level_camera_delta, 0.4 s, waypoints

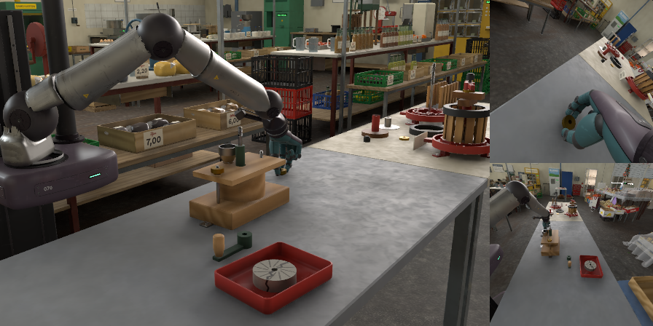R 100 429 1397, -1 100 0, 50 0 87, 25, tips 15 27 125, 24 67 126, 6 68 125, -10 40 66, -21 39 59. Base. Camera 446, 0 28 96, 100 1 0

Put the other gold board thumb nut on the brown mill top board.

R500500500500500500483t501515496i499493498m500494498r500500497l500500497 B500500500
